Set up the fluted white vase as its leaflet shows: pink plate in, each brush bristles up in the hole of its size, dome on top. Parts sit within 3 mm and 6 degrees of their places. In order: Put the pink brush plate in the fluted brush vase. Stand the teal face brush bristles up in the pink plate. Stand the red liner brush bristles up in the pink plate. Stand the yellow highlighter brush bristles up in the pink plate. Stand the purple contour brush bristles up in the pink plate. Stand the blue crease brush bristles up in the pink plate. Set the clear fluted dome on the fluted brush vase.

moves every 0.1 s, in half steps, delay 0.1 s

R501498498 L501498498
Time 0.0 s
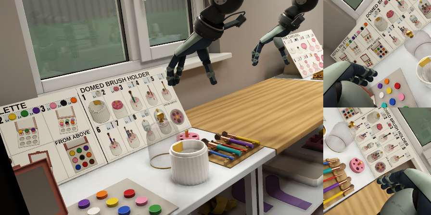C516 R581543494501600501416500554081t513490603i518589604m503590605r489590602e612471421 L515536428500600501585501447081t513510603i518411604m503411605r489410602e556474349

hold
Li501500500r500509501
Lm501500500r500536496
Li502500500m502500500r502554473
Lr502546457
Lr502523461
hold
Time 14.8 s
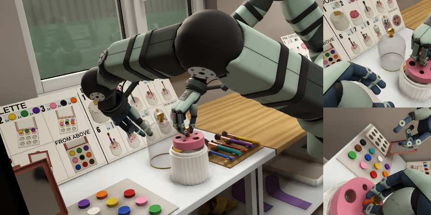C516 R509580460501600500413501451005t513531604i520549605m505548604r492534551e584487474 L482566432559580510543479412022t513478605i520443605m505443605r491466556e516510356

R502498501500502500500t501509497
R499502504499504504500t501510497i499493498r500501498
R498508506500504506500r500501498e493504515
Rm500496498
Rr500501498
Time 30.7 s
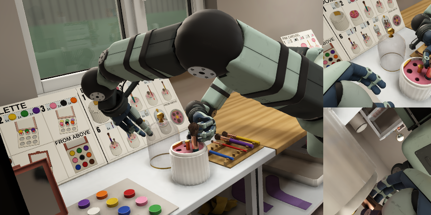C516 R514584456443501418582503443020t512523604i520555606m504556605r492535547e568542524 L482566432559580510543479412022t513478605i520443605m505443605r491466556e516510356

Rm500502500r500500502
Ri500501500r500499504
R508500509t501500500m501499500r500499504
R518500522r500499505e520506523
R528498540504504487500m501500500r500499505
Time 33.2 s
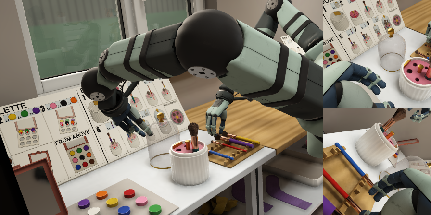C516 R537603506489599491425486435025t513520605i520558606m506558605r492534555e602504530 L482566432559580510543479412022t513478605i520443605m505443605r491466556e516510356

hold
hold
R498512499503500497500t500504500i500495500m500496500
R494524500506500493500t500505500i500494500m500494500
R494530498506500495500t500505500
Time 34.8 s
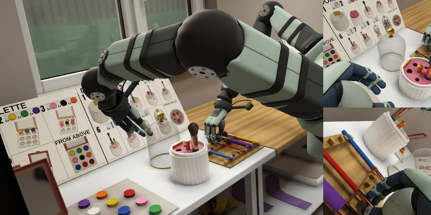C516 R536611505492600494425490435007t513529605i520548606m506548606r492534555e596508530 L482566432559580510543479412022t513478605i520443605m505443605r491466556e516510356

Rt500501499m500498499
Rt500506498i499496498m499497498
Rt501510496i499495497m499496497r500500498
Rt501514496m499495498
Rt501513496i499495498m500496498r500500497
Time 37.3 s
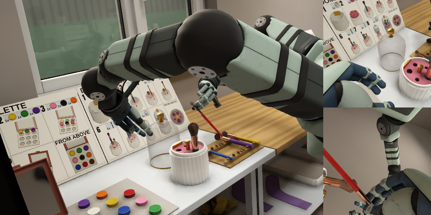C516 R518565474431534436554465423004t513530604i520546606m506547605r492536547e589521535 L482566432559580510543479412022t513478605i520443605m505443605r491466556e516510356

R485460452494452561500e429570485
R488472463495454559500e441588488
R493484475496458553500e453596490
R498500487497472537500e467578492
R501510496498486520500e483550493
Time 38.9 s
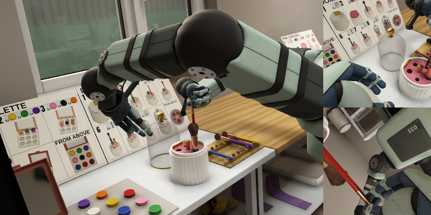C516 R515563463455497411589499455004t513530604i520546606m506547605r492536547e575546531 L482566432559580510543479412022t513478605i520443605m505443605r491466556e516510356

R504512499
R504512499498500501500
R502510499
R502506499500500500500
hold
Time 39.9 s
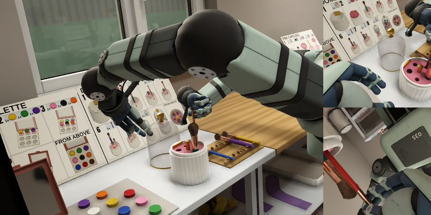C516 R515573463455496411589498455004t513531604i520546606m506547605r492536547e573552530 L482566432559580510543479412022t513478605i520443605m505443605r491466556e516510356

R504554501e504544499
R504544499
R504532499
R504522499500500500500
R502510501
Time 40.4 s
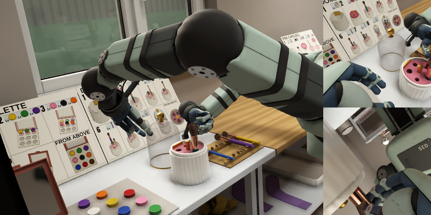C516 R516584464455496411589498455004t513530604i520546606m506547605r492536547e574559529 L482566432559580510543479412022t513478605i520443605m505443605r491466556e516510356

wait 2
R504500499500500500500t502509497i499495498m500496498
Rt501503499i500498499m500499499
Rt500499500i500501500m500501500
R502500501
Rt500499500i500501500m500501500
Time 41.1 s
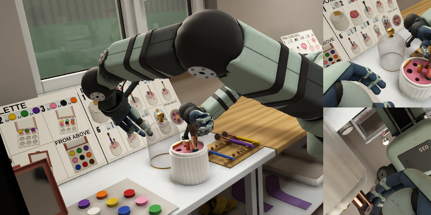C516 R516584464455496411589498455007t512529604i520548606m506548605r492536547e573560529 L482566432559580510543479412022t513478605i520443605m505443605r491466556e516510356

Ri500501500m500501500
Rt500497500i500503500m500503500
Rm500503500
Ri500503500m500503500r500499501
Ri500503500m500502500r500499504
R506498502t501500500r500498505
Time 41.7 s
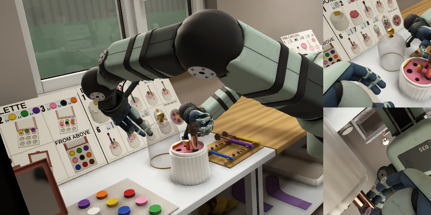C516 R516584464455496411589498455013t512526604i520551606m506551605r492536547e573560529 L482566432559580510543479412022t513478605i520443605m505443605r491466556e516510356

R512500516i500501500r500498506
R520500531501500496500r500499504
R528498540508498475500r500500503
R532496541517498451500r500500502
R528494531522498435500
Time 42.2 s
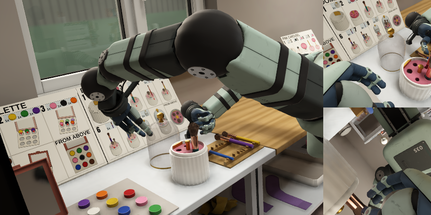C516 R519584470455504411589489455014t513526604i520552606m506552605r492534554e579558534 L482566432559580510543479412022t513478605i520443605m505443605r491466556e516510356

R525496520524498428500
R521496513525496424500
R517496507525496424500
R513498506527500425500
R513500504530504428500
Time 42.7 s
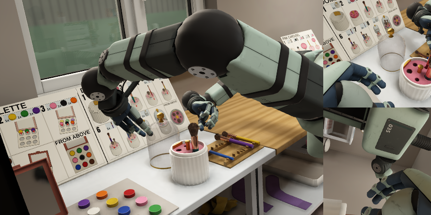C516 R525585475475549416568447449014t513526604i520552606m506552605r492534555e582551537 L482566432559580510543479412022t513478605i520443605m505443605r491466556e516510356

R513500506532506428500
R513500506534508429500
R511504505534510429500
R509504505533510431500
R510506507534512429500
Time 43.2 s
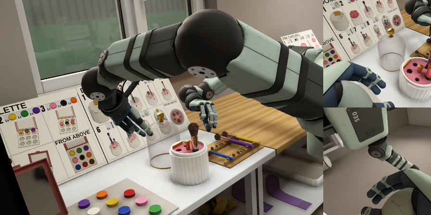C516 R529587478512576436522435427014t513526604i520552606m506552605r492534555e581541536 L482566432559580510543479412022t513478605i520443605m505443605r491466556e516510356

R510506509537514432500
R509508511539518434500
R510508509540520437500
R509508511542522437500
R509508513544524438500
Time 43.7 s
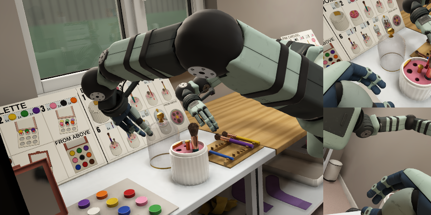C516 R532589481551574458476465409014t513526604i520552606m506552605r492534555e578533532 L482566432559580510543479412022t513478605i520443605m505443605r491466556e516510356

R511508514543524440500
R512510516543526440500
R511510518545530442500
R511510518547534447500
R513508519550536452500
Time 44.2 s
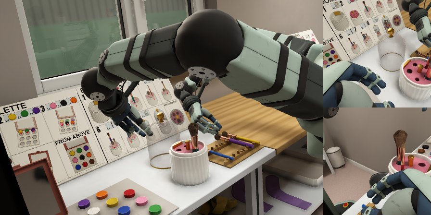C516 R535591486578553467450522416014t513526604i520552606m506552605r492534555e576525526 L482566432559580510543479412022t513478605i520443605m505443605r491466556e516510356

R513508521550536452500
R514508523550536450500
R513508525550536452500
R513506525552540459500
R513504525555544464500
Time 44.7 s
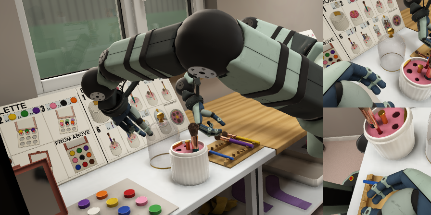C516 R538592491585534459449575458014t513526604i520552606m506552605r492534555e574516519 L482566432559580510543479412022t513478605i520443605m505443605r491466556e516510356

R515502526555546469500e498476479
R517502526555546469500
R517502526555546469500
R515502526557546471500
R515500527558548476500
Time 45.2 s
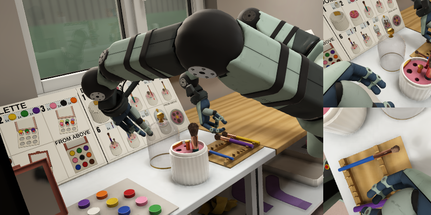C516 R541593498573536442470593520014t513526604i520552606m506552605r492534555e573509513 L482566432559580510543479412022t513478605i520443605m505443605r491466556e516510356

R515498526558550482500
R517498526558550486500
R518496524560550489500
R516496524561550491500
R516496524561550493500
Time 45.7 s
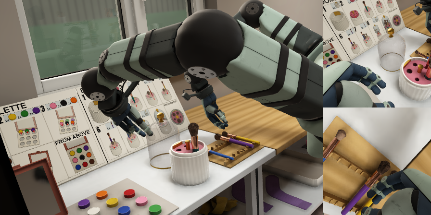C516 R544594504551560438505570572014t513526604i520552606m506552605r492534555e574504507 L482566432559580510543479412022t513478605i520443605m505443605r491466556e516510356

R514496523560550495500
R515498521561550498500
R515498519561548504500e489492467
R516500517564546511500e491490466
R516502517565546513500e484494456
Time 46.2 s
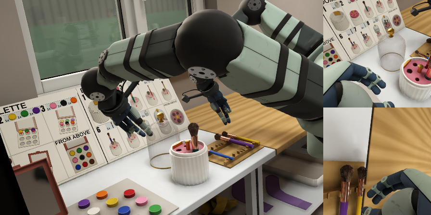C516 R546594511528588462542524587014t513526604i520552606m506552605r492534555e573501500 L482566432559580510543479412022t513478605i520443605m505443605r491466556e516510356

R514508515563546513500e473504450
R513516512559546512500e465516443
R512526510555542510500e458532452
R508532507536526507500
R507532506518512503500
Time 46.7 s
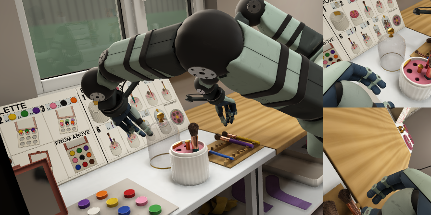C516 R548598515511599506572488568014t513526604i520552606m506552605r492534555e565505489 L482566432559580510543479412022t513478605i520443605m505443605r491466556e516510356

R507522504506504502500
hold
hold
hold
R502518501t500498500i500502500m500502500
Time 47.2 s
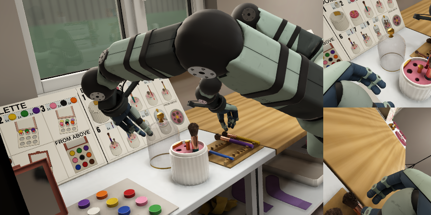C516 R549602516510599510575485565014t513526604i520552606m506552605r492534555e564507490 L482566432559580510543479412022t513478605i520443605m505443605r491466556e516510356

R503534503498502501500m500503500
R505538506
R505530506
R506516502
hold
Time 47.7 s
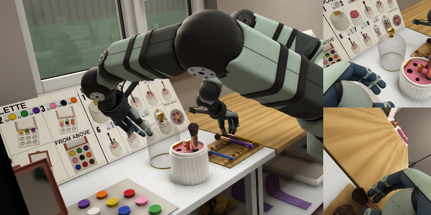C516 R549610517510599509575486565018t513524604i520554606m506555605r492534555e561512492 L482566432559580510543479412022t513478605i520443605m505443605r491466556e516510356

hold
hold
R502500501t500501500i500497500m500498500
Rt500505500i500494500m500494500
Ri500494500
Ri500493499m500494499
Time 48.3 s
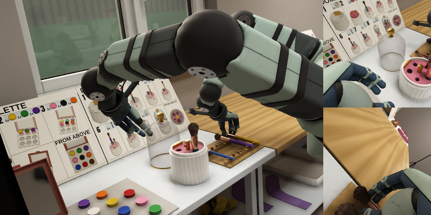C516 R550610516510599509575486565013t513526604i520551606m506552606r492534555e561512492 L482566432559580510543479412022t513478605i520443605m505443605r491466556e516510356

Rt500499500i500498499m500494499
Rt500504499i499497499m499498499
Rt501512496i498495498m499497498r500500498
Rt502518494i498493498m499495497
Ri499492497r500500497
